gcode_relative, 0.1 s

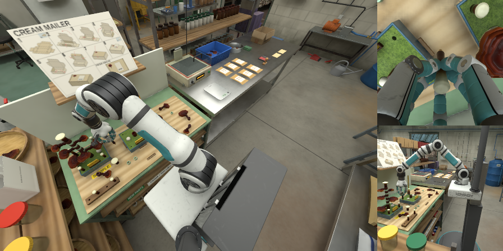R 632 169 150, 0 0 -100, 99 -10 0, 9, tips 0 -11 146, 12 -3 146, 8 11 147, -8 11 146, -11 -3 147. Base. Camera -8 134 856, 39 -44 -81, -74 -67 0

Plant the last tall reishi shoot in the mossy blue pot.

G91 G1 X11.8 Y-16.7 Z-2.6 A0.0 B0.0 C0.0 S0.0
